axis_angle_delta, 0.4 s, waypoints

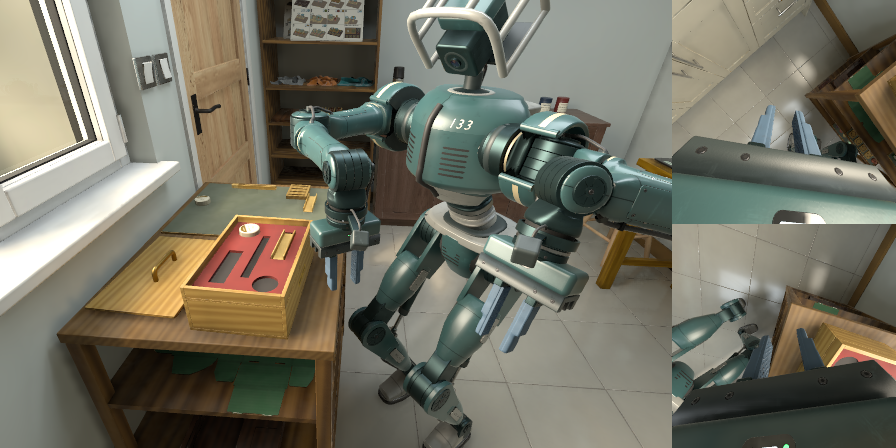R 450 121 166, 0 0 -100, 99 -14 0, 36. L 384 380 217, 34 1 -94, 1 -100 -1, 26. Base. Camera 761 559 578, -49 -73 -49, -84 55 1

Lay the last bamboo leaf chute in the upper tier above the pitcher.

right position: -2.8 -9.8 1.0; rotation: -0.09 0.06 -0.99 2.3
left position: 0.0 0.0 0.0
base: 0.0 0.0 0.0
